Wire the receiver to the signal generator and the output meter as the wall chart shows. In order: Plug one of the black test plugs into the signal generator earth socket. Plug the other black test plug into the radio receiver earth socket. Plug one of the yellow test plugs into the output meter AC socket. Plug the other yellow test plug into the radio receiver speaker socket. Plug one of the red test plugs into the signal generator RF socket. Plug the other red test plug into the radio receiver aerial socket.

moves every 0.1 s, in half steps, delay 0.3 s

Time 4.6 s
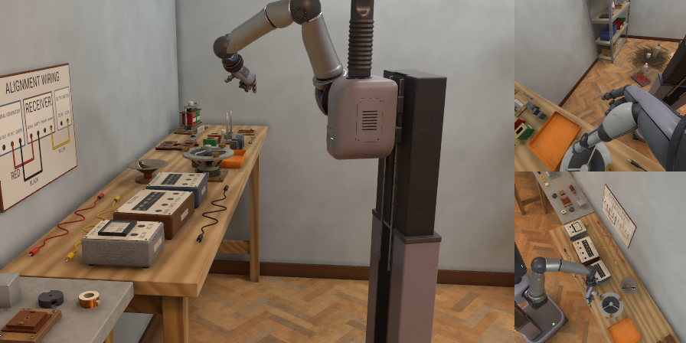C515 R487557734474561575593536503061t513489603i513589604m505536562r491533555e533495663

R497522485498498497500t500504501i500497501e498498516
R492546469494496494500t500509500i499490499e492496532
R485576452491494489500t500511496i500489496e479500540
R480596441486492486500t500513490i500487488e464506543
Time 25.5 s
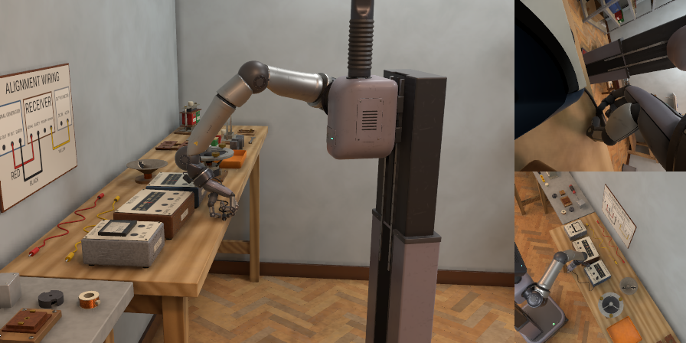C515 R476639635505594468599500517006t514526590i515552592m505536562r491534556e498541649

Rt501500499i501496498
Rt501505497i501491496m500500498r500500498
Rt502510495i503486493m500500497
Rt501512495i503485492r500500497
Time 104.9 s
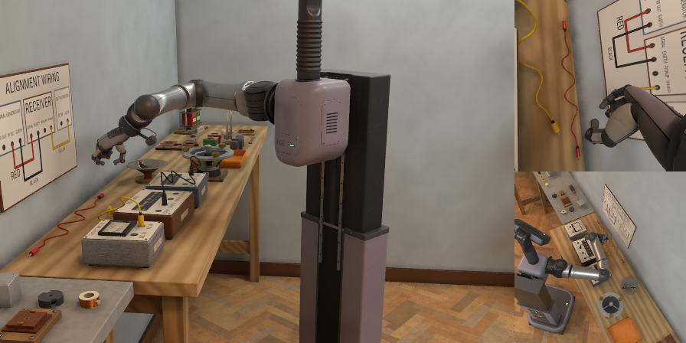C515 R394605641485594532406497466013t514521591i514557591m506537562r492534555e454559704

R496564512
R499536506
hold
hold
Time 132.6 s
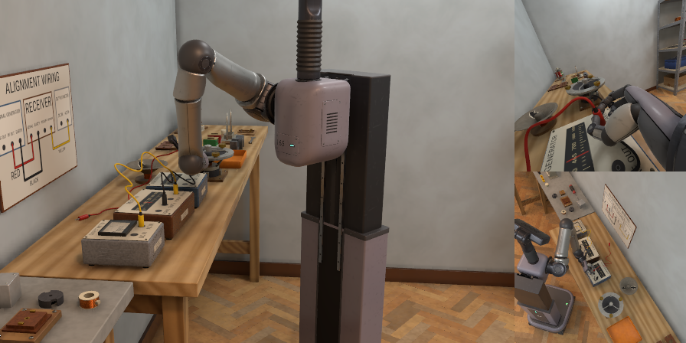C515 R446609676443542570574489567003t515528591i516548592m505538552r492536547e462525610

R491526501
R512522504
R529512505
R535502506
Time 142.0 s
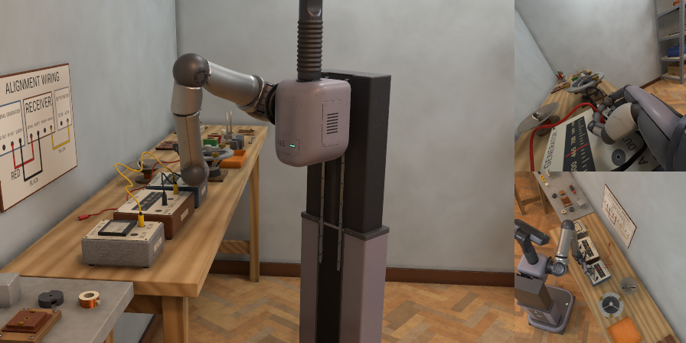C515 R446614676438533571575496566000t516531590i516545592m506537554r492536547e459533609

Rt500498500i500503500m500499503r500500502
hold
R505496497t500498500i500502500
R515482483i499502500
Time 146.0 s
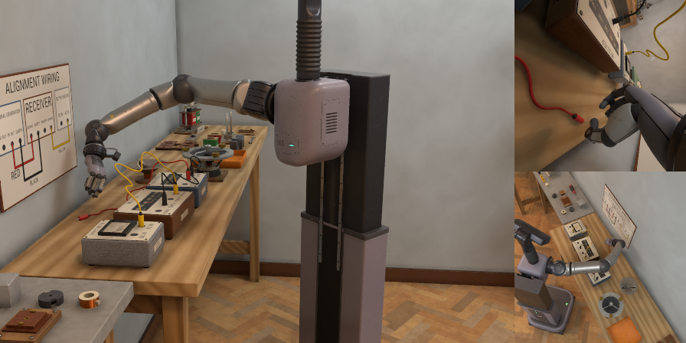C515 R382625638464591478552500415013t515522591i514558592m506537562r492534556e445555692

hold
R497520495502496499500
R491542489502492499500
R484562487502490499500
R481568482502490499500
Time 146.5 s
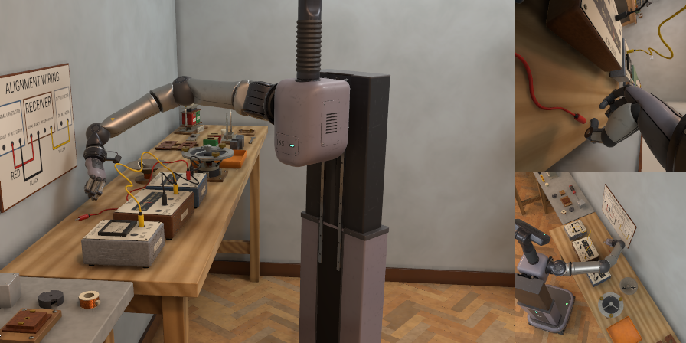C515 R381626637464591478552500415013t515522591i514558592m506537562r492534556e445555692

R483558485e478554452
R487546487e490548466
R494526494e493536483
R498512497e499516491
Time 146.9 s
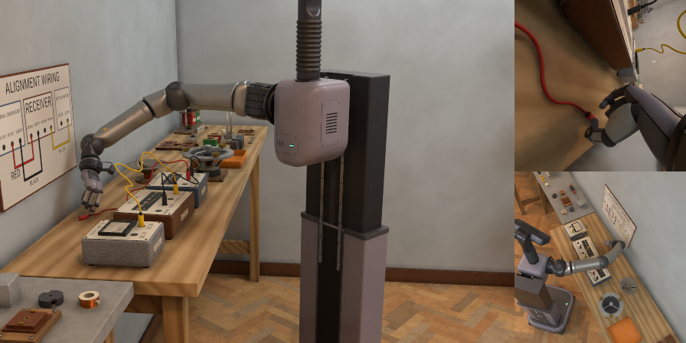C515 R378636635466591477557500418013t515522591i514558592m506537562r492534556e440561682

hold
Rt500504500i500496500
Rt500505500
Ri500495500
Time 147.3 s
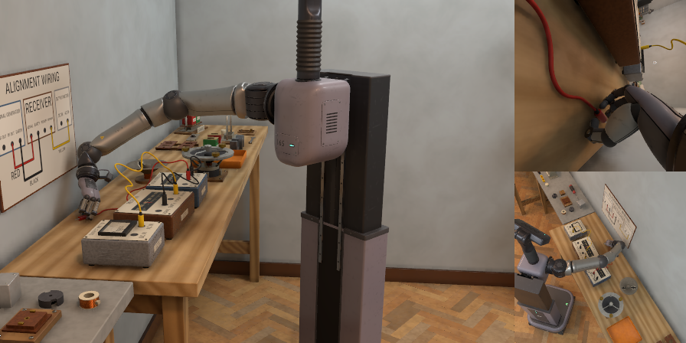C515 R377639634466591477557500418013t514522590i514558591m506537562r492534556e439565680

Ri500496500
Ri500496501
Ri500496501
Rt500502500i500496501
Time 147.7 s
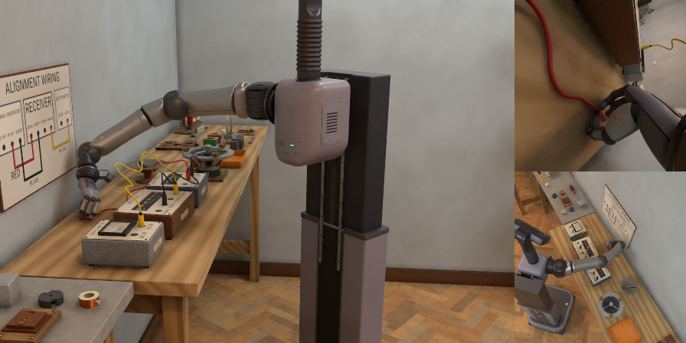C515 R377639634466591477557500418006t514526590i515553591m506537562r492534556e439565680

Rt500498500i500499500
Rt501504497i501495497m500500499r500500499
Rt501509495i502491495m500500497r500500497
R501502502t502513493i503488493
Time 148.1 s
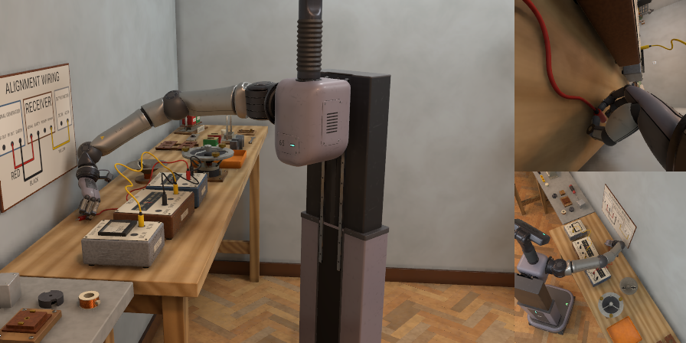C515 R377639634466591477557500418005t514527591i515551592m506537562r492534556e439565680

Rm500500497
Rt501511495i500488494m500500497r500500498
Rt502511496i496490495r500500498
Rm500500497r500500498
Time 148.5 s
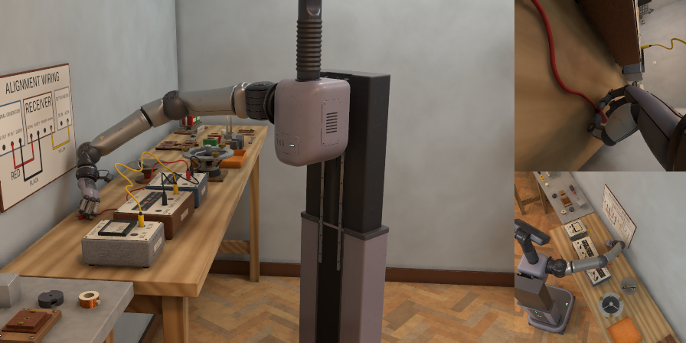C515 R377639634466591476557500418000t514529588i522548589m506537559r492534553e439565680

Rt505510496r500500498
hold
Rt504511495m500500498r500500498
hold
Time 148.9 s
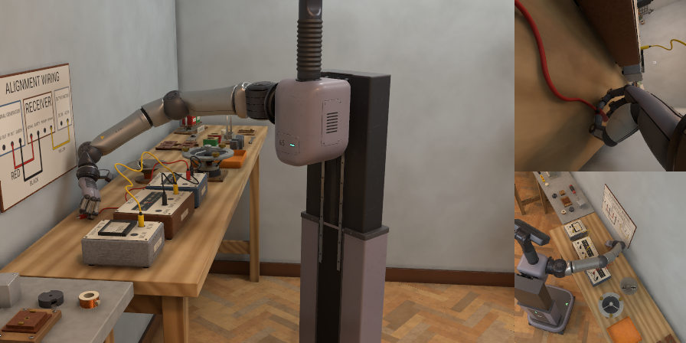C515 R377639635466591477557500418001t513530589i517549591m506537556r492534551e439565680

hold
R502476496504496502500m500501499r500501498
R504446495509492503500
R508406490522480505500t501509496i501490494m500501499
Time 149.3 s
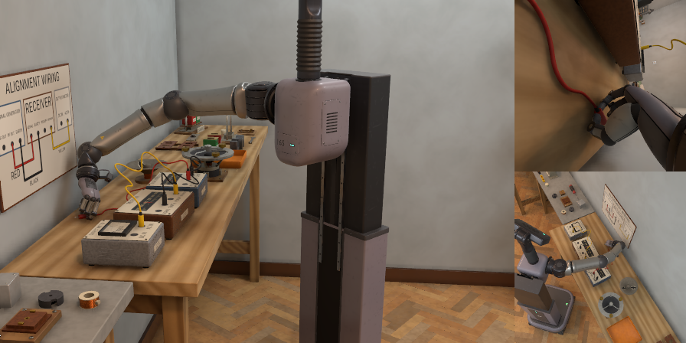C515 R377639634466591477557500418001t516529589i516549590m506537554r492534549e439565680

R512378490534468508500t501505499i500494497r500501499
R517366486545456511500t500503500i500495498
R520364487554452512500t500505499i501494497
R520370487557450513500t501507497i502492496
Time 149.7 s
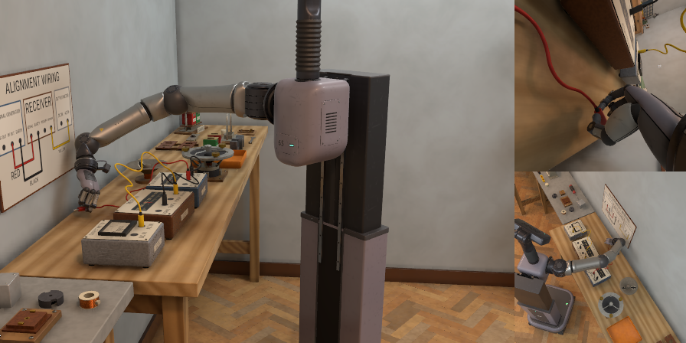C515 R378628633466592482564509424002t516529589i515549591m506538553r492535547e440558682

R520376487557450513500t501509496i502491495
R525384483557448513500t501510495i502490494
R530390480558448512500t501511494i502489493
R543402474558448512500t501512494i502488492e504444455
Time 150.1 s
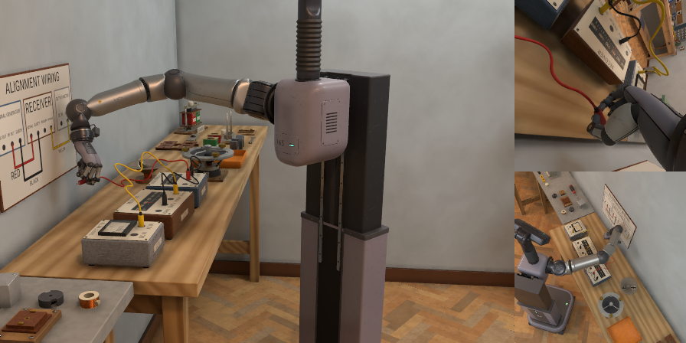C515 R381607632462592499580533450002t516529590i516549591m506538553r492536547e439546678

R556414468558448512500t501513494i503487492
R569434459557448513500
R580452454557448513500t501511496i503488494
R588472449557448513500t500506498i502492496r500501500
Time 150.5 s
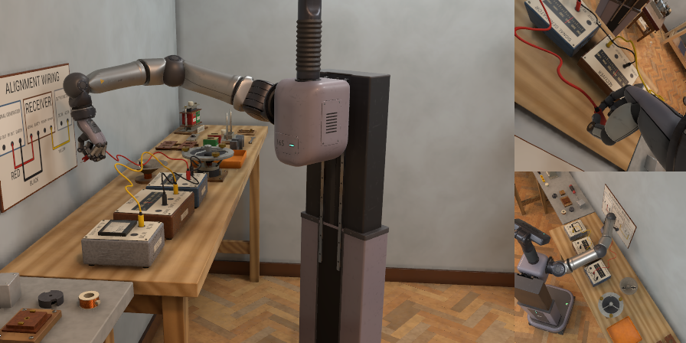C515 R386591629453587515587549488001t516529589i515549591m506538553r492536547e440536671

R593486448557448513500t500504499i502493497
R596496446557448513500t500505498e514456431
R598500445555448514500i501493496e527442410
R600504444554448512500e541432391
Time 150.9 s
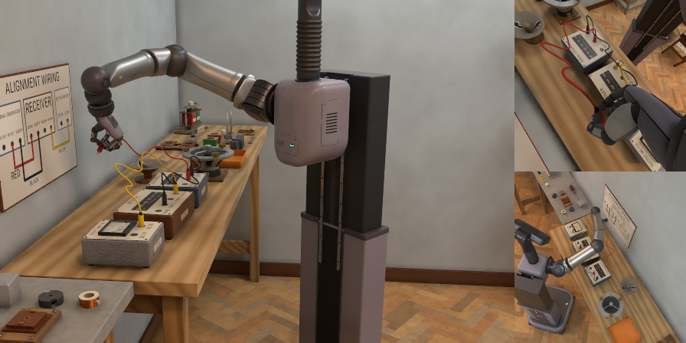C515 R399584621441576526580552530002t516529590i516549592m506538553r492536546e441529663

R602508444555448511500e554432375
R603518446555450511500t500507497i501492495e560450367
R602532447557450513500t500509496i501491494e557478364
R593560453554450512500t501510495i502489493e557506357
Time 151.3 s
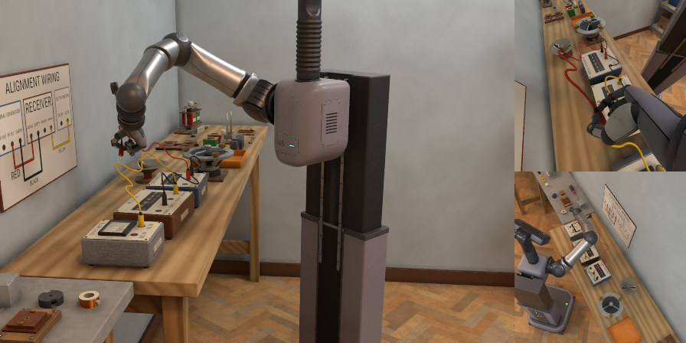C515 R414585612427563527562543566002t516528590i516549592m506538553r492537547e447519648

R579586460554452512500t501512495i502488493e556532353
R559600470547456510500t501513494i503487492
R542602480539464508500
R524586489525476505500i500486491
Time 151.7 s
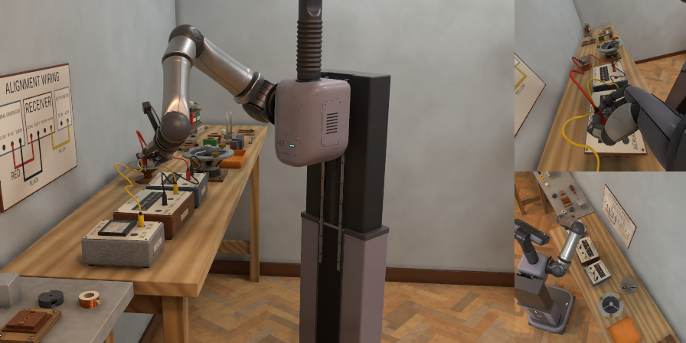C515 R429592604416549523537522590002t515529590i517548591m506538553r492537547e456517625

R514566496514486503500i502487491
R506542498
Rt502509496i502490494
R503508501t501505498i500493496
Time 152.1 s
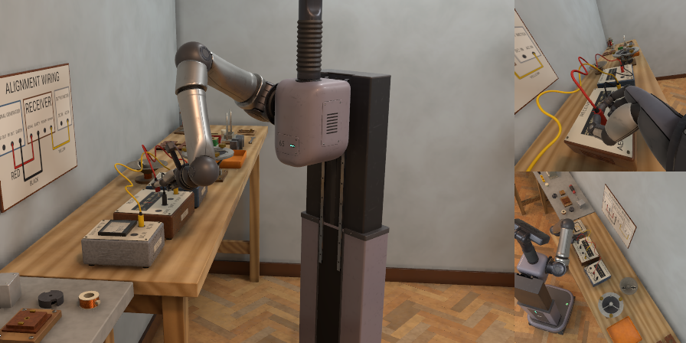C515 R434607602410541516521506598001t515529590i516549591m506538553r492537547e460528610

hold
Rt502505498
hold
hold
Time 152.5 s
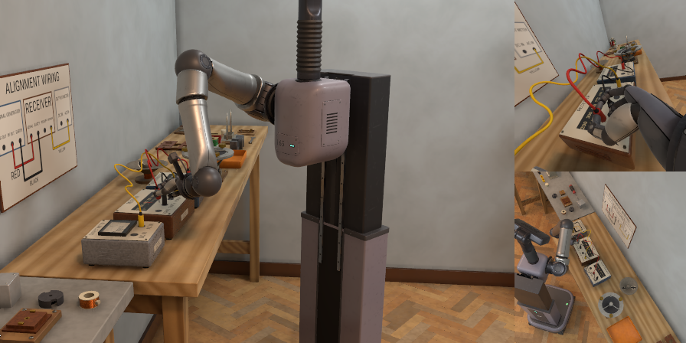C515 R434610602410541516520505598002t515528590i516548591m506538553r492537547e460531608

hold
hold
hold
hold
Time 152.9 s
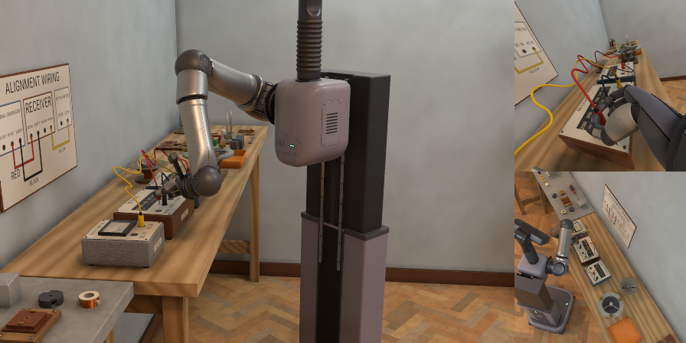C515 R434610602410541516520505598003t516528590i515548591m506538553r492537547e460531608

hold
R503506501506500506500
R501512502512500511500
R501518502514500514500
R501518502513500513500
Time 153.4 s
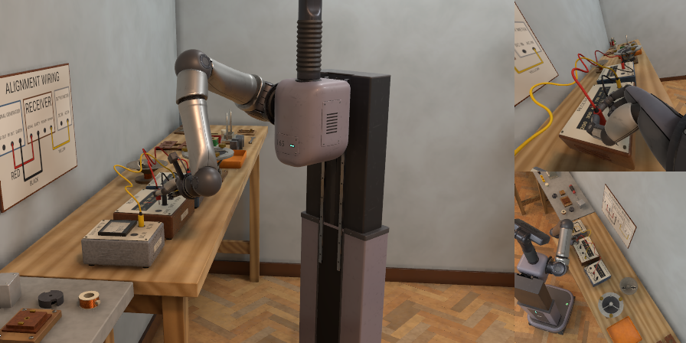C515 R434610602410541516520505598003t516528590i515548591m506538553r492537547e460531608

R503514501508500509500
R503512501
R503510501
R501510502
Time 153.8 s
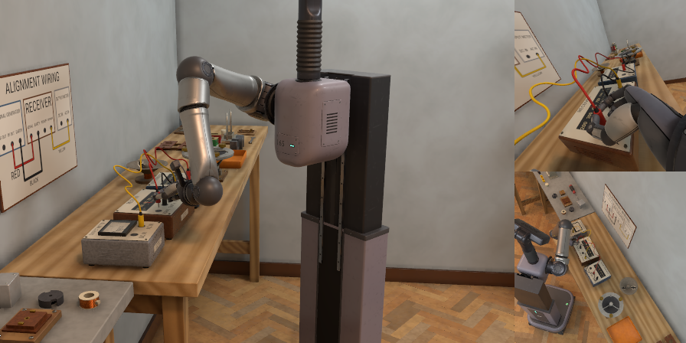C515 R434612602408534519520499598003t516528590i515548591m506538553r492537547e462536604

R501508502
R503506501
R503504501
Rt499506498
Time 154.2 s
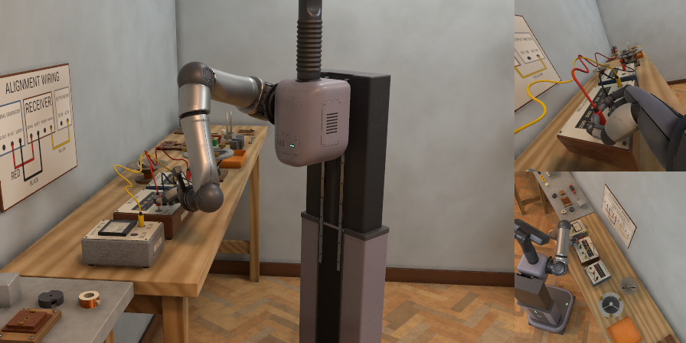C515 R434614602407532519520499598003t516528590i515548591m506538553r492537547e462538603

hold
hold
R500504500t500511495i502490494m500500501r500499501
R500508500t501518490i503484489
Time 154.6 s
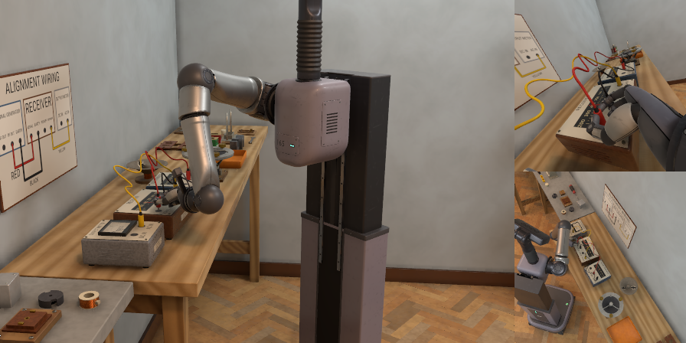C515 R434615602407532519520499598003t516528590i515548591m506538553r492537547e462539603

R500512500t502523486i505480484
R502512499t503524484i506478481
R502510499t503525483i506476479m500500499
R502506499
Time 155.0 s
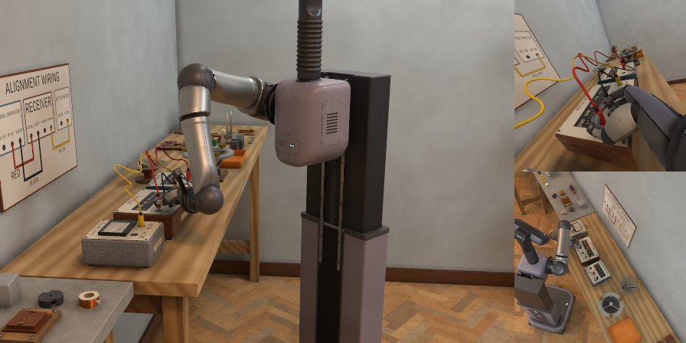C515 R434615602407532519520499598001t516529590i516548591m506538554r492536547e462539603

Rr500501499
hold
hold
R502500499t501521487i505478482
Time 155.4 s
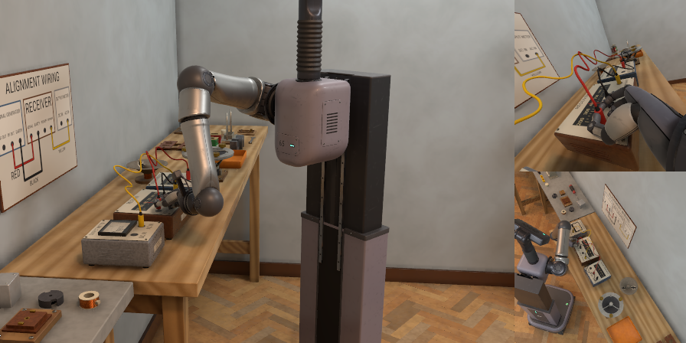C515 R434616602407532519520499598000t516530589i515549591m506538553r492536547e462540603

R502498499t501515492i504483489
R502496499t500505498i501494497
Rt500499500i500501500
Rt500498500i500502500
Rt500497499i500503499
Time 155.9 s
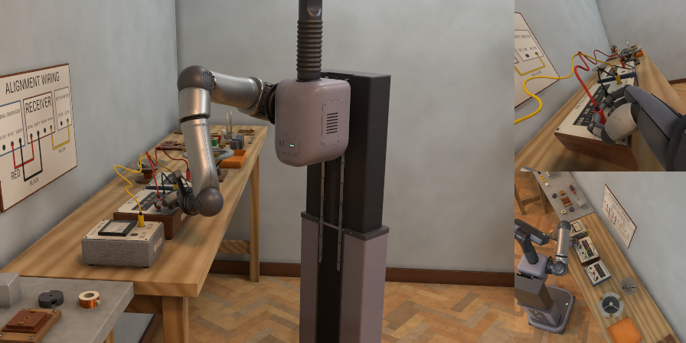C515 R434616602407532519520499598001t516530590i515549591m506538553r492537547e462540603

Rt500497499i500503499
Rt500497500
Ri500502500m500500501r500499501
R503496501t499499501m500499505r500498505
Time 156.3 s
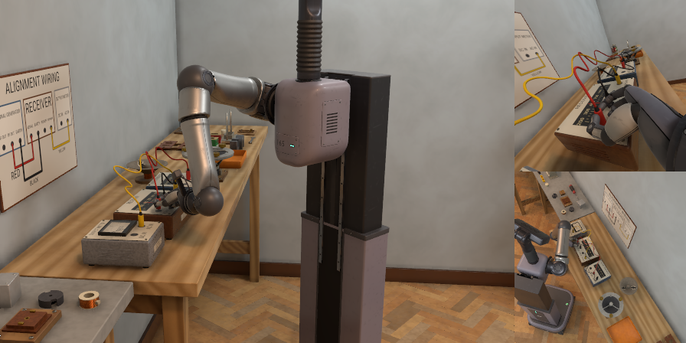C515 R434616602407532519520499598005t516527589i515552591m506538553r492537547e462540603

R503486498t499499501i499501501m500498506r500498506
R503476498t499503501i500497501m499499508r500498508
R503476498t499505500i500496500
Ri501495500
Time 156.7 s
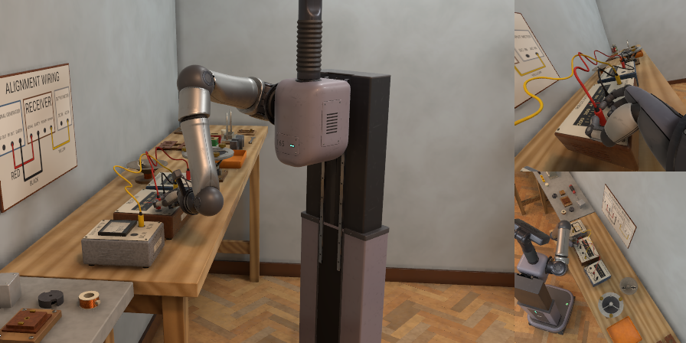C515 R434615602407532519520499598008t515525590i515554591m506537557r492535550e462539603

Rt500503500i501495500
Ri500495500
Rt500501500i500495500
Rt500502500i500495499
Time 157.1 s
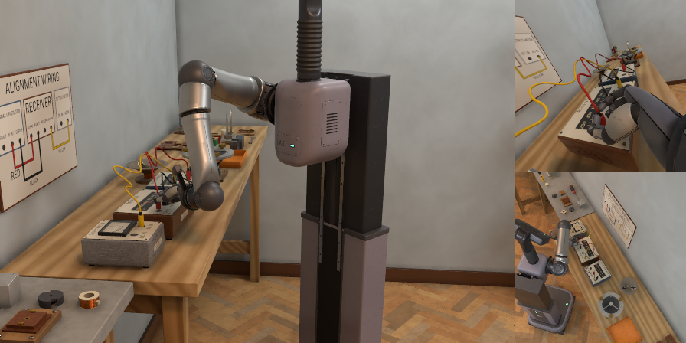C515 R434612602407532519520499598001t514529590i515550592m505536562r492534556e462537603

Rt500503500i501497499
Rt500499500i500499499
Rt501502498i501496498r500500499
Rt501505497i501493497m500500498r500500497
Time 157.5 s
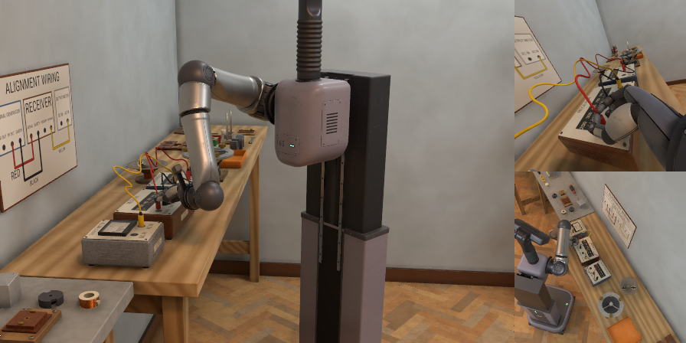C515 R434612602407532519520499598000t515530591i516546592m505536562r492534556e462537603

Rt501507497i502492496m501500497
Ri501493496
Rm500500497r500500498
Ri500493496m500500497r500500498
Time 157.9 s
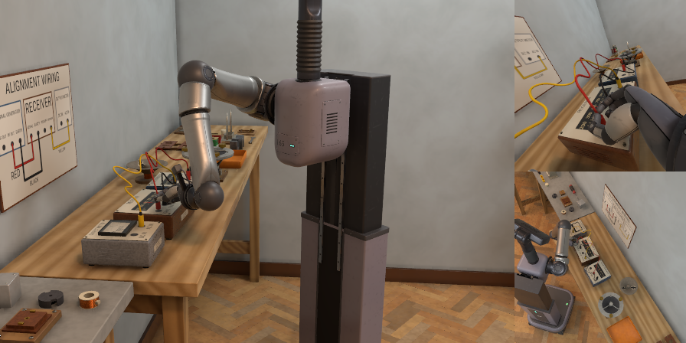C515 R434612602407532519520499598000t515531590i516544592m505536560r492534553e462537603

Rt501507497r500500498
Rm500500497r500500498
hold
Rm500500498r500500498
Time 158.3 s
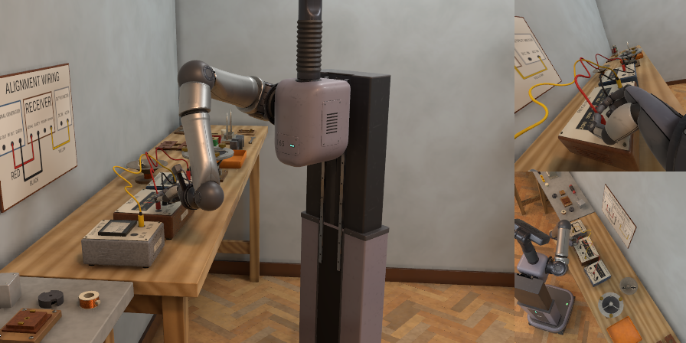C515 R434612602407532519520499598000t515531590i517544592m505536557r492534551e462537603

R502500499t500504499i499496498m500501498r500501498
R502506499t500503499m500501499
R502510499m500501500r500501500
R501516502t500504498m500500501
R500518500i500495497
